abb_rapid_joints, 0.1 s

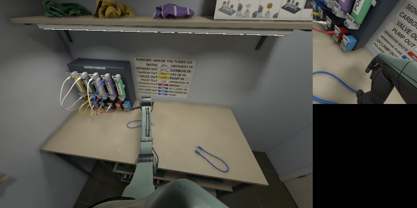R joints 52 32 90 4 -85 -5, 526 -508 73, 0 1 -100, 71 -71 -1, 41, tips 19 15 142, 19 98 143, 8 53 90, -14 48 80. Torso joints 570. Base. Head -54 43. Camera 79 -68 756, 43 -59 -68, -81 -59 0
MoveAbsJ [51.7,31.6,89.7,4.4,-84.9,-5.4], vmax, fine, tool0;
g_MoveTo 41.2;
Set_thumb [19.5,14.8,141.9];
Set_index [19.2,97.5,143.1];
Set_middle [8.3,52.6,89.6];
Set_ring [-13.7,48.1,80.1];
Set_torso [569.9];
Set_base [0.0,0.0,0.0];
Set_head [-54.1,42.9];

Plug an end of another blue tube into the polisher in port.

MoveAbsJ [53.0,31.2,88.2,1.3,-80.9,-18.6], vmax, fine, tool0;
g_MoveTo 41.3;
Set_thumb [19.4,14.8,141.8];
Set_index [19.1,97.6,143.1];
Set_middle [8.3,52.1,88.9];
Set_ring [-13.8,48.2,80.1];
Set_base [0.1,0.0,0.0];
